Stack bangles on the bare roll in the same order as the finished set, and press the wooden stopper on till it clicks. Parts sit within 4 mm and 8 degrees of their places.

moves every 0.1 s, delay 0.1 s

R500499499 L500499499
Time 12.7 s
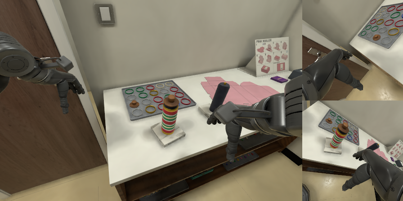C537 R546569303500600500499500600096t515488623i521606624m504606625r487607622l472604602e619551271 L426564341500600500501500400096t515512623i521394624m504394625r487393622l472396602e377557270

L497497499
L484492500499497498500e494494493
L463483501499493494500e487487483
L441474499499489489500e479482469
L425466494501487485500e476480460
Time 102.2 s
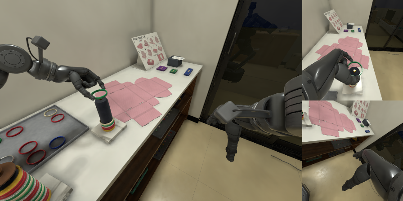C537 R546568303500600500499500600096t515488623i521606624m504606625r487607622l472604602e619551271 L447559346560579486477501403036t516488625i515418626m506456568r490459561l478460555e376555268

Lt499496500i501504500
hold
L500503499
L500512499
L500518498499500500500
L500519498
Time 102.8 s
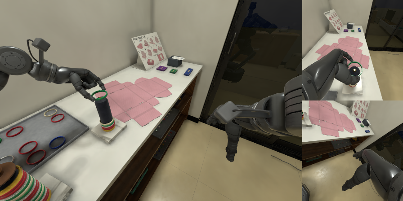C537 R546568303500600500499500600096t515488623i521606624m504606625r487607622l472604602e619551271 L447561346560579486477501403036t515488625i516418626m506456568r490459561l478460555e375556267

L500519499
L500521499
L500524499t501496499
L500527499
L500531499
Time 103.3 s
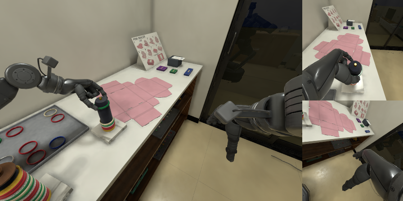C537 R546568303500600500499500600096t515488623i521606624m504606625r487607622l472604602e619551271 L447571346560578485477500403036t515488625i516418626m506456568r490459561l478460555e374560265

L500534499e498509494
L501533499
L501527499
L500521499
L500513499
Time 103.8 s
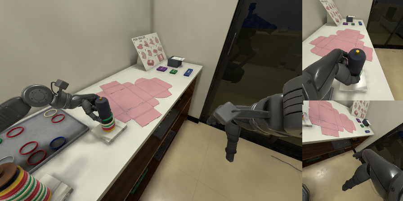C537 R546569304500600500499500600096t515488623i521606624m504606625r487607622l472604602e619552271 L447588346560578485477500403036t516488624i516418626m506456568r490459561l478460555e373565263

L500507499
hold
L500500499
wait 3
Lt501496500i499504500
Lt501499501i499500501
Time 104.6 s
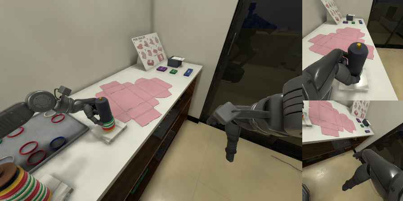C537 R546569304500600500499500600096t515488623i521606624m504606625r487607622l472604602e619552271 L447592346560578486477500403036t516488624i516418626m506456568r490459561l478460555e373567262

Lt500506502i499492501m500500502r500500501
Lt499517500i500482499m500500504r500500502l501501501
Lt499520499i501480498m500500505r500502503l500500502
Lt499515498i501488498m500500504r500502503l500500502
Lt499509498i500493498r500501503l500500502
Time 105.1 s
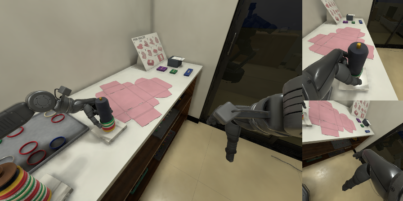C537 R546569304500600500499500600096t515488623i521606624m504606625r487607622l472604602e619552271 L447592346560578485477500403059t516503625i515401625m506457572r490459563l479460556e373567262

Li500497499
Lm500500501l500500501
Lr500499501l500500501
Lt500501500
Lt500492501i500510502l501501501
L500497499t500489501i500516501
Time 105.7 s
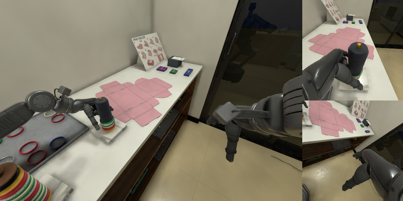C537 R546569304500600500499500600096t515488623i521606624m504606625r487607622l472604602e619552271 L447592346561578486477500403071t515512623i515395624m506457574r490460566l478460559e373567262

L498495499t500486501i500516497
L496491500i500512490
L495484501t500495499i500505492
L496473501t500499497i500503493
L499462500t500496494
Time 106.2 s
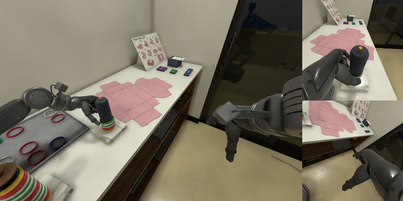C537 R546569304500600500499500600096t515488623i521606624m504606625r487607622l472604602e619552271 L445588346561578485477500403045t515496625i515416616m506457574r490460566l479461560e373566262

L500449499t500495492
L501442499t500496493e504478511
L501437499t500497496i500501500
L496442496501502501500t500498501i500503500m500500498r500500498l500500498
L484454491503507503500t500499497i499500500m500500499r499500500l499500500
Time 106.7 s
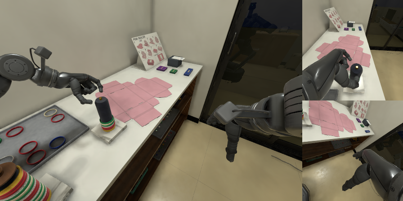C537 R546569303500600500499500600096t515488623i521606624m504606625r487607622l472604602e619551271 L445561346560578486477500403038t515490616i515418614m506457574r490460566l479461560e374557266

L471472484504511505500m500500501l500500501
L459494478505513506500i500498500m500500501r500500501l500500501
L452510475505513506500
L450520474504513506500
L450521474504513506500e485503471
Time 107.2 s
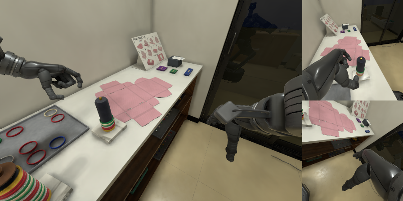C537 R546569303500600500499500600096t515488623i521606624m504606625r487607622l472604602e619551271 L427555337550585481459504409037t515489613i515417614m506457574r490460566l479461560e371554261

L451522474504513506500
L452522475505513506500
L453524475505513506500
L453526475505513506500
L453527475504513506500
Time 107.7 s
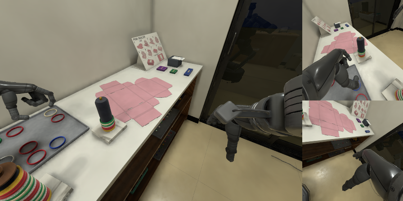C537 R546569304500600500499500600096t515488623i521606624m504606625r487607622l472604602e619552271 L402568325537591479440506420037t515489613i515417614m506457574r490460566l479461560e365556247

L454529475504513507500
L456531476505513507500
L458534477505513507500
L460536478504513506500
L462539479504513506500
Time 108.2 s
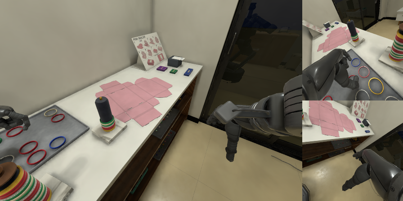C537 R546569304500600500499500600096t515488623i521606624m504606625r487607622l472604602e619552272 L379584313522595480423505436037t515489613i515417614m506457574r490460566l479461560e362556237

L466540480505513506500
L471539483505512506500
L479532487504510506500
L486523492503508505500
L493514495502505503500
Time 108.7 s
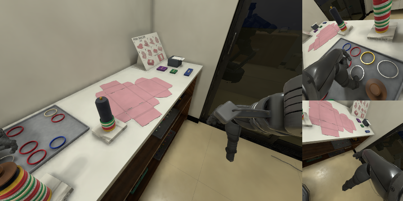C537 R546569304500600500499500600096t515488623i521606624m504606625r487607622l472604602e619552272 L364603305510598484412501453037t515489613i515417614m506457574r490460566l479461560e362557233

L497507497
hold
L500499499
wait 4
L502498500
hold
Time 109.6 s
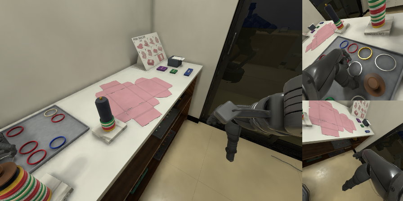C537 R546569304500600500499500600096t515488623i521606624m504606625r487607622l472604602e619552272 L362606305508598484411500455037t515489613i515417614m506457574r490460566l479461560e362558233

hold
hold
L502506500
L502512501
L502512501
L501507500
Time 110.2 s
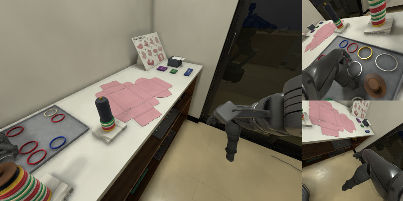C537 R546569304500600500499500600096t515488623i521606624m504606625r487607622l472604602e619552272 L363609305508598484411500455037t515489613i515417614m506457574r490460566l479461560e362558234

hold
hold
hold
L500500500t500497496i500503496
L501501500t501495494i501505494
L501501499t500496497i500502498
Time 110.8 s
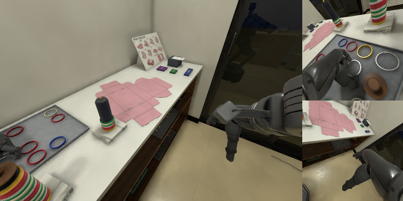C537 R546569304500600500499500600096t515488623i521606624m504606625r487607622l472604602e619552272 L363611305508598484411500455037t515489612i515418613m506457574r490460566l479461560e362559234

Lt500498502i500502502m500500499r500500499
Lt499498503i500504503m500500497r500500497l500500498
Ll501500497
Lm500500497r500500497
Lt500497501m500500497r500500497l501499497
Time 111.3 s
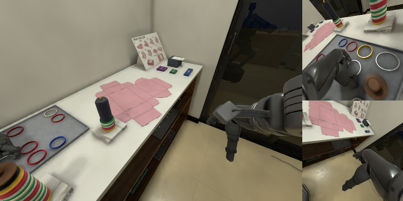C537 R546569304500600500499500600096t515488623i521606624m504606625r487607622l472604602e619552272 L363611306508599485411500455033t515486611i515420612m506457572r490460564l479461558e362559234

L500500499
L500497499m500500497r500499498
L500492499
L502486500t500497499i500503499l500500499
L509483504t500496499i500504499r499499499
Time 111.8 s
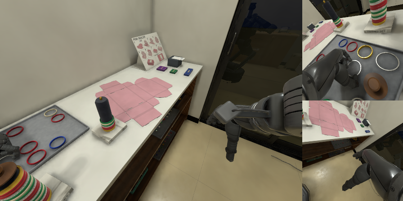C537 R546569304500600500499500600096t515488623i521606624m504606625r487607622l472604602e619552272 L363610305508598484411500455032t515486612i515421613m506456568r490459561l479460555e362559234

L518485508t500495499m500499499r499499498l500499499
L529488515i501505498m500499498l500499498e501499509
L537490521t500494499i501506498m500500497r500499498e502500514
L545493526m500500497r500499498l500499498
L549496527r500499498
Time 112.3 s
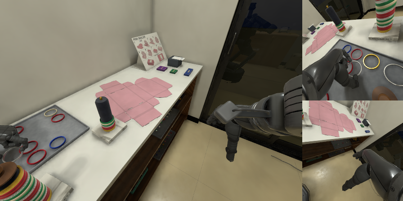C537 R546568304500600500499500600096t515488623i521606624m504606625r487607622l472604602e619552272 L372603311508598484411500455032t515486612i515421612m506456565r490458559l478459553e362558237

L550498527m500499499r500499498
L547499526m500499499l500500499
L539503522
L529507515
L516509507
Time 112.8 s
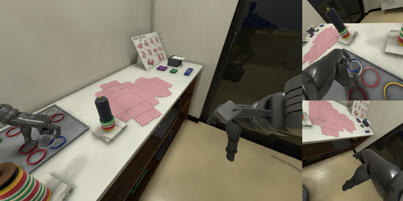C537 R546568303500600500499500600096t515488623i521606624m504606625r487607622l472604602e619551272 L395603324508598484411500455033t515486612i515421612m506455563r490457556l478458551e366562248

L506508502
L501507499
L500505499
hold
hold
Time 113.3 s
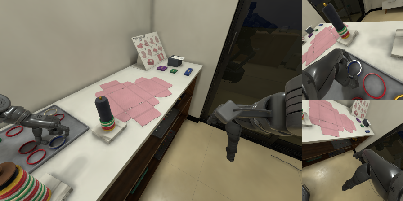C537 R546568303500600500499500600096t515488623i521606624m504606625r487607622l472604602e619551272 L399608326508598484411500455033t515486612i515421612m506455563r490457556l478458551e367564250

hold
Lt501494500i501505501
Lt501499505i499498507m500501502
Lt499509511i499486512m500501505r500502502l500501501
Lt499521511i499473509m500500507r500501503l500500503
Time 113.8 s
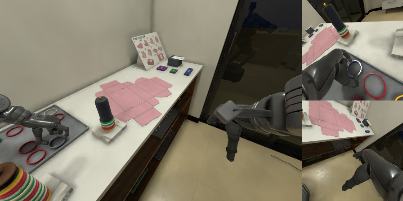C537 R546568303500600500499500600096t515488623i521606624m504606625r487607622l472604602e619551272 L399607327508599485411500455033t516485615i515420617m506455564r490457556l478458551e367564250

Lt498523506i500479504m500500506r500501505l501502506
Li501492501m500500506r500501504l501502507
Lt501507500i501498500m500501505r500503504
Lt501503500r500502504
L501499499t501502500
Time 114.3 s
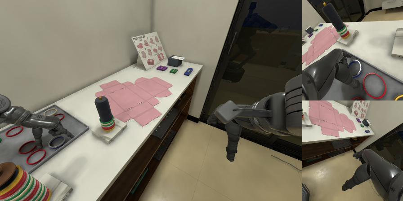C537 R546568303500600500499500600096t515488623i521606624m504606625r487607622l472604602e619551271 L399608326508598484411500455070t515511623i515395624m506456574r490460563l478461559e367564249

hold
L501499500499501500500t500492501i500505502r500499502
L500498500496501498500t500487501i500511501
L500498501493500496500t500486501i500511501
L499498502489500494500i500511500
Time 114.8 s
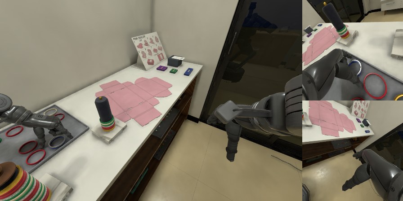C537 R546568303500600500499500600096t515488623i521606624m504606625r487607622l472604602e619551272 L399608326509598481410500456058t515503624i515403626m506457574r490460566l478461559e367565251

L499498504487500494500t500495500i500505500
L499498505486500494500t500481498i500519500
L499498504486500493500t500489498i500513500
L499499503485500493500t500498499i500503500
L499499502487500494500t500508500i500493500
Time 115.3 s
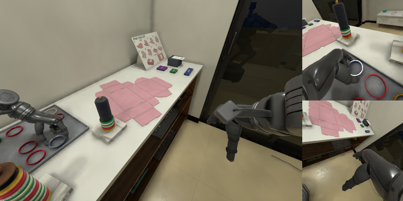C537 R546568303500600500499500600096t515488623i521606624m504606625r487607622l472604602e619551271 L398607328521589460410501456036t515488625i515418626m506456574r490460566l478461559e373567262

L500499502490500496500t500509500i500491500
L500499500494500497500t500506500i500494500
L501499499497500499500t500501500i500499500
L501499499
hold
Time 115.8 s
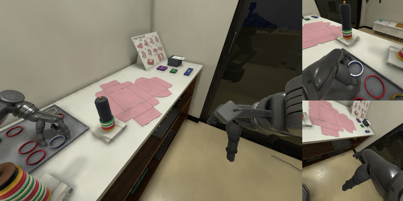C538 R546568303500600500499500600096t515488623i521606624m504606625r487607622l472604602e619551271 L398607328526582449411500455047t515496625i515410626m506456574r490460566l478461559e379568270

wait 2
Lt500496500i500504500
Lt500490500i500510500
L500499499t500498500i500502500m500500499r500500499
Lt500495500i500504500m500500497r500500497l501500498
Lt500500499m500500499r500500499l501500500
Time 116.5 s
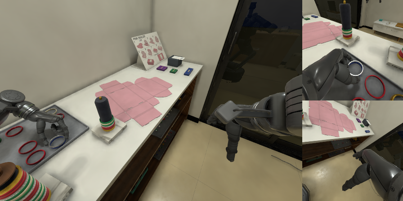C537 R546568303500600500499500600096t515488623i521606624m504606625r487607622l472604602e619551271 L398607328526582449411500455038t515489625i515417626m506456574r490460566l478461559e379568270

Lt500496500i501507500m500500499r500500499l500500499
Lm500500497r500499498l500499498
Lt500494500i500506499r500500497l500500497
Lm500500497r500500497l501500498
Lt501493499m500500497r500500497l500499498
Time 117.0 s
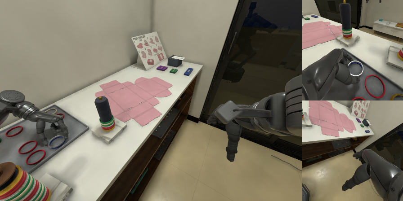C537 R546568303500600500499500600096t515488623i521606624m504606625r487607622l472604602e619551271 L398607328526582449411500455036t515489625i515419626m506456570r490459563l479460556e379568270

hold
Lm500500498r500499498l500499498
hold
hold
L501498499
L501496499
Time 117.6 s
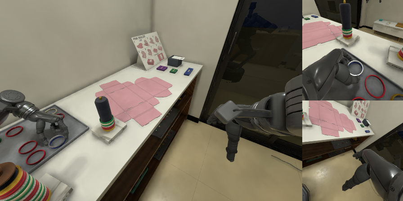C537 R546568303500600500499500600096t515488623i521606624m504606625r487607622l472604602e619551271 L398607328526582449411500455036t516488624i515419625m506456567r490459559l479459553e379568270

L501492499
L501487499t499495500i501506500
L503480500500498500500
L507473502500494500500e494489495
L514464504500489499500e490486490
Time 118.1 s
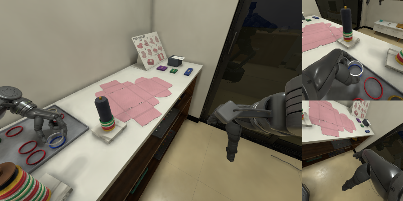C538 R546568303500600500499500600096t515488623i521606624m504606625r487607622l472604602e619551271 L399602328527582449411500454036t515489624i515419625m506456567r490459559l479459553e379567270

L521455506499484499500
L527450507499481499500
L532451509499480499500
L536454511499480499500
L540458513499479498500t501494500
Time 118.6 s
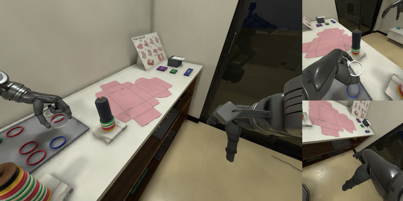C537 R546569304500600500499500600096t515488623i521606624m504606625r487607622l472604602e619552271 L411580333541581458428500431036t514489624i515419625m506456567r490459559l479459553e374561264

L543461514500479498500
L545465514500479498500
L547468514499479499500e502488504
L548472514499479498500
L543477513499481498500
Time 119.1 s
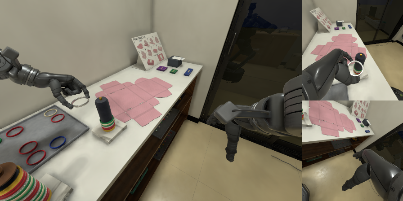C537 R546569304500600500499500600096t515488623i521606624m504606625r487607622l472604602e619552271 L433563341555579474457500410036t515489624i515419625m506456567r490459559l479459553e373556264

L535486510500484499500
L525493507500489499500
L515498503500493499500
L507500501
hold
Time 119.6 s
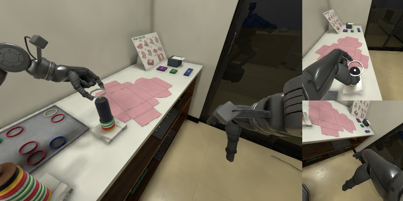C537 R546569304500600500499500600096t515488623i521606624m504606625r487607622l472604602e619552271 L447558346560578485476500403036t515489624i515419625m506456567r490459559l479459553e375553267

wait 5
L499499499
hold
L500499499
hold
hold
L500508499
